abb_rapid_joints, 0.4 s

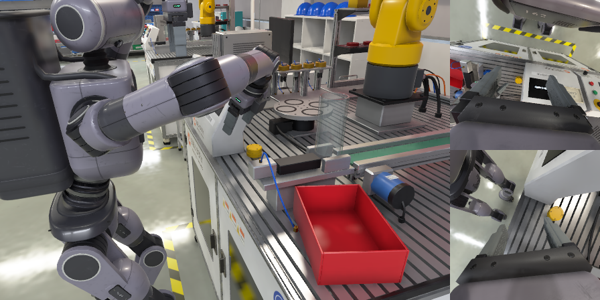R joints 123 43 -113 98 -41 75 -77, 412 -144 154, -17 44 -88, 85 52 9, 76. L joints 150 -3 -95 69 -30 103 -104, 275 -52 355, 0 0 -100, 0 100 0, 94. Torso joints 354. Camera 136 -955 468, 25 87 -42, 96 -29 -3
T_ROB_R: MoveAbsJ [122.9,43.4,-113.2,98.1,-41.1,75.0,-77.3], vmax, fine, tool0;
T_ROB_R: g_MoveTo 76.0;
T_ROB_L: MoveAbsJ [150.1,-3.1,-95.2,68.5,-30.5,103.2,-103.6], vmax, fine, tool0;
T_ROB_L: g_MoveTo 94.0;
Set_torso [354.2];

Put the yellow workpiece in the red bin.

T_ROB_R: MoveAbsJ [114.3,36.4,-115.5,88.1,-37.3,63.7,-70.8], vmax, fine, tool0;
T_ROB_L: MoveAbsJ [150.1,-3.3,-95.2,68.2,-30.4,103.4,-103.7], vmax, fine, tool0;
Set_torso [353.2];
